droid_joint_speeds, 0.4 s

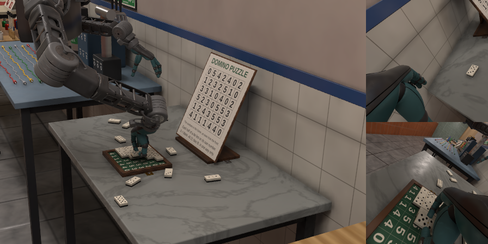R joints 37 62 -72 94 104 -66 -103, 352 -290 34, -1 -1 -100, -50 87 0, 11, tips 17 28 107, 17 64 109, 7 45 63, -10 42 56. L joints -58 42 24 144 26 -53 26, 295 352 155, 0 0 -100, -100 0 0, 96, tips 15 12 123, 21 -106 124, 4 -106 125, -13 -107 122. Torso joints 426. Camera 586 -1941 755, -5 94 -34, 100 6 2

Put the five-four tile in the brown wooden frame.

[-0.01, -0.03, -0.03, 0.00, -0.14, 0.07, 0.00, 1.00, 0.000, 0.000, 0.000, 0.000, 0.000, 0.000, 0.000, 0.000, 0.000, 0.000, 0.000, 0.000, 0.00, 0.00, 0.00, 0.00, 0.00, 0.00, 0.00, 0.00, 0.000, 0.000, 0.000, 0.000, 0.000, 0.000, 0.000, 0.000, 0.000, 0.000, 0.000, 0.000, 0.000]
